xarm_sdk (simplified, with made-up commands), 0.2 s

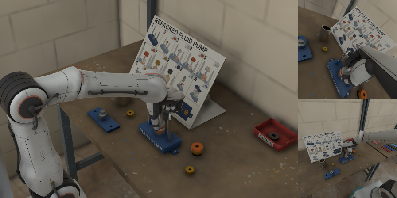R 509 142 83, 2 2 -100, 78 63 3, 31, tips 21 39 177, 34 91 178, 8 92 179, -14 61 79, -31 60 72. Base. Camera -153 -884 1104, 41 68 -60, 86 -52 0
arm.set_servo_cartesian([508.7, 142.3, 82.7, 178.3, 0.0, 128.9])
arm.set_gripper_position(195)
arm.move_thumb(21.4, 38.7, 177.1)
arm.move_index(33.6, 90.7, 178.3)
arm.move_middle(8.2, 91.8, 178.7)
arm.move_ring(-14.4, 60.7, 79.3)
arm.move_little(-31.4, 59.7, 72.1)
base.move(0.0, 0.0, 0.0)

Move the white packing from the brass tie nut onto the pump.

arm.set_servo_cartesian([508.7, 142.4, 82.8, 178.3, 0.0, 128.9])
arm.set_gripper_position(210)
arm.move_thumb(21.2, 38.5, 176.9)
arm.move_index(33.6, 92.7, 178.3)
arm.move_middle(8.2, 93.8, 178.7)
arm.move_ring(-14.7, 61.1, 78.8)
arm.move_little(-30.6, 59.1, 72.5)
base.move(-0.2, 0.2, 0.0)
